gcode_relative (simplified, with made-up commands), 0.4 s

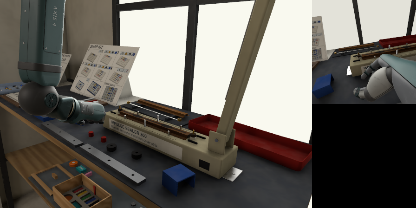R 387 -305 54, 75 -3 -66, -5 -100 -1, 16, tips 15 25 125, 15 68 125, 6 44 74. Base. Camera -293 -224 310, 87 -39 -28, -40 -92 3

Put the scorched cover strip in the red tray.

G91 G1 X0.5 Y-1.0 Z20.0 A0.0 B0.0 C0.0 S16.3
